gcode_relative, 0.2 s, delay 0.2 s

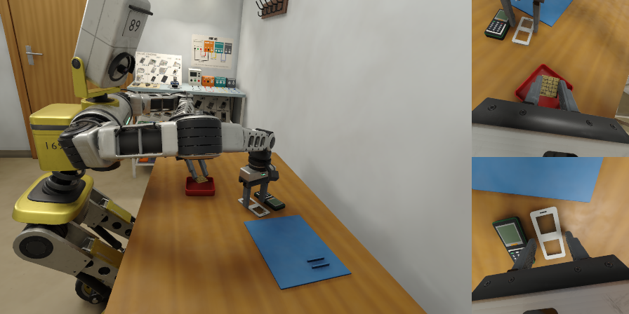R 504 -183 774, 0 0 -100, -92 -40 0, 58. L 342 -58 811, 28 -67 -68, -92 -39 0, 32. Base. Camera 235 -859 1219, 25 89 -38, 97 -24 9

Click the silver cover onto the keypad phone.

T1 G91 G1 X-0.1 Y0.1 Z-1.7
T2 G91 G1 X0.0 Y0.0 Z0.0 A0.0 B0.0 C0.0 S0.0
